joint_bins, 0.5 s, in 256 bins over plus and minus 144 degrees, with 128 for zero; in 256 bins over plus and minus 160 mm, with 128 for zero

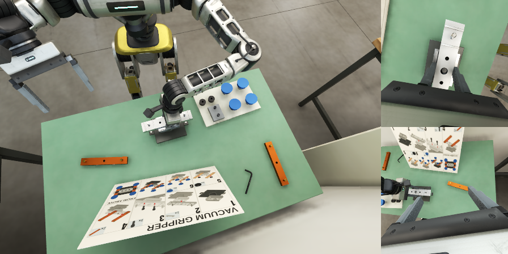R joints 88 48 -48 121 -97 101 44, 429 -155 348, 52 24 -82, 42 -91 0, 110. L joints 74 37 -79 106 -99 82 -13, 426 80 96, 4 -22 -97, -99 -16 0, 40. Torso joints 412. Base. Camera 690 119 762, -32 8 -94, 13 99 4

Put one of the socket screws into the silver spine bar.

128 128 128 128 128 128 128 255 129 128 128 128 129 129 130 129 128 128 128 128
